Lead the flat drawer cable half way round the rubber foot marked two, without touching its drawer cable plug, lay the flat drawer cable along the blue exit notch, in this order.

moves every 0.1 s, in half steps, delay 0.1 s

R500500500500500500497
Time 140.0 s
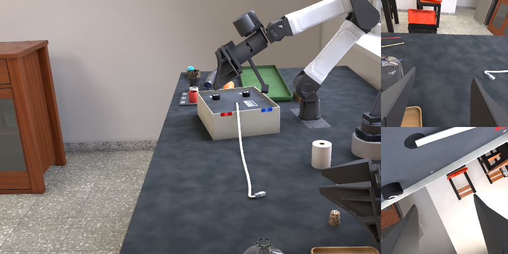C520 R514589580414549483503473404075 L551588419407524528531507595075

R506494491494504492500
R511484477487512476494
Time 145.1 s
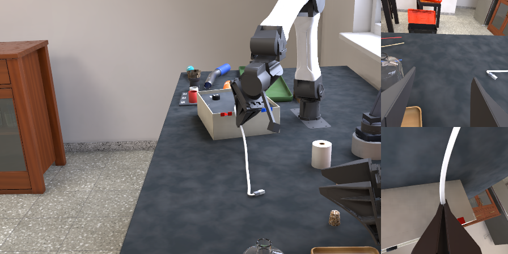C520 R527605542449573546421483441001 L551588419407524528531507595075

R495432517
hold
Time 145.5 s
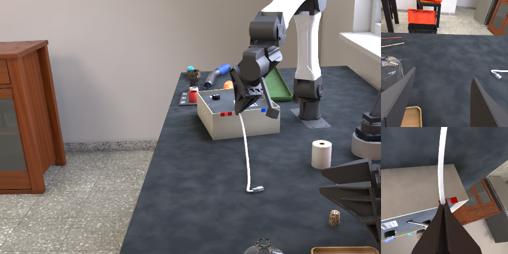C520 R527597543449573546421482441001 L551588419407524528531507595075

R494482506500498503500
hold
R502472507501488496500
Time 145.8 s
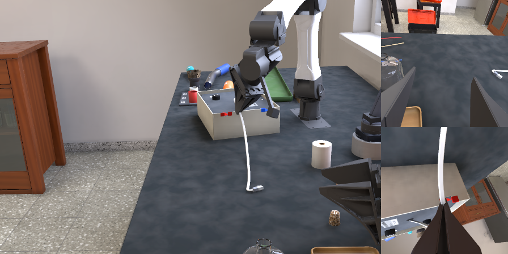C520 R527597544450573547421483441001 L551588419407524528531507595075

R514458514504476482500
R526448525506460467500
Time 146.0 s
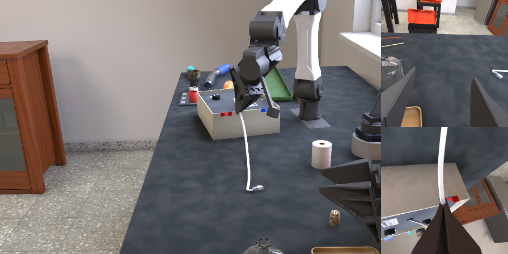C520 R527597544450573547421484440001 L551588419407524528531507595075

R536440535509448453500
R538444545515438445500
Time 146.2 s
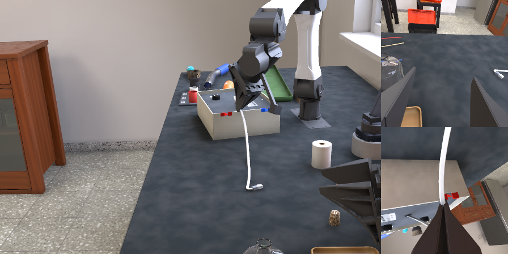C520 R528595545450574545424488436001 L551588419407524528531507595075

R533452552520430442500
R527460562526422442500
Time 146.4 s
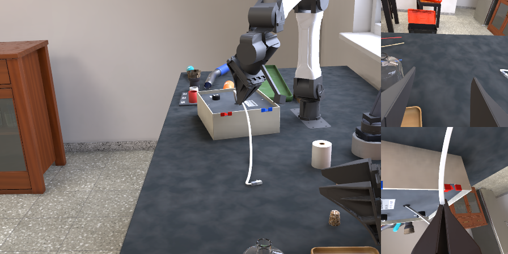C520 R530590548452577542431497428001 L551588419407524528531507595075

R518464570529418444500
R507464579529414447500
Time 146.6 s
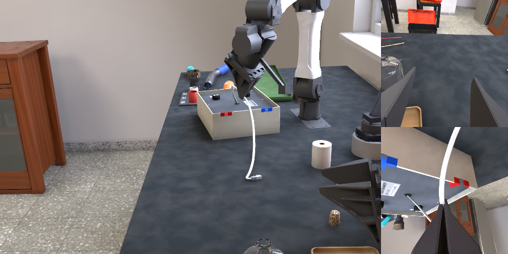C520 R531588552456580541442509419001 L551588419407524528531507595075

R497464584529412450500
R493468588530412451500
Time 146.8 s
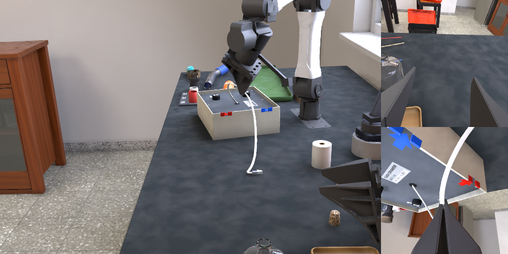C520 R532587557459582540458522412001 L551588419407524528531507595075

R493472591530410451500
R493478591529408453500
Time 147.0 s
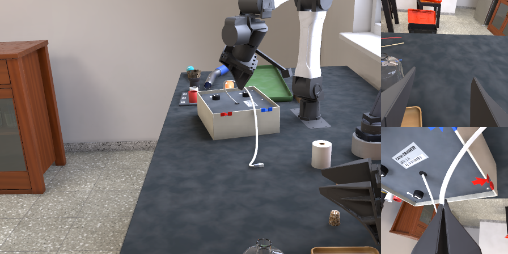C520 R532585564461583540476533409001 L551588419407524528531507595075

R496484591530408451500
R500490589530408454500
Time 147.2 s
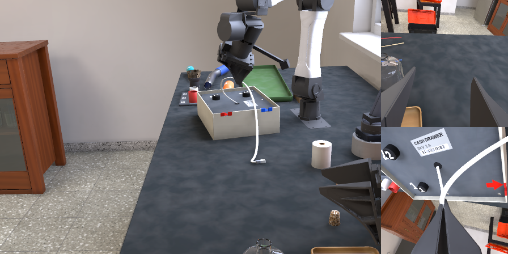C520 R531583571462584540496541409001 L551588419407524528531507595075

R500494589529408456500
R503500589529406456500
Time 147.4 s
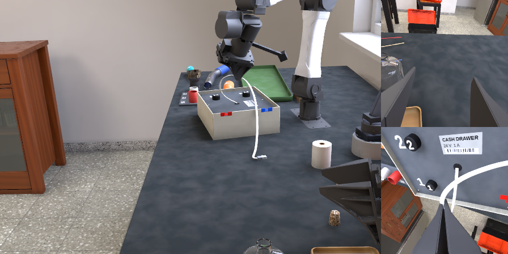C520 R532582578464584540516548414001 L551588419407524528531507595075

R504504590528406457500
R504508590528408457500
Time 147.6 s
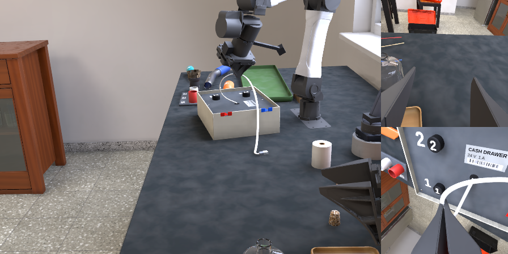C520 R533582585465584540536552423001 L551588419407524528531507595075

R504512593526410459500
R502516596525414463500
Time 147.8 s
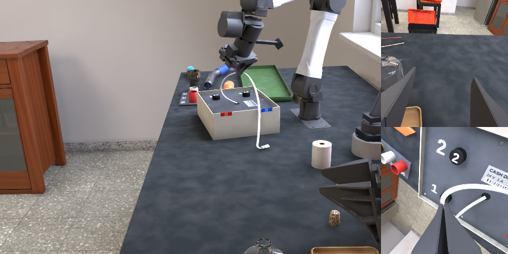C520 R534582592466585541554553435001 L551588419407524528531507595075

R497520598523422467500
R504526579516424471500
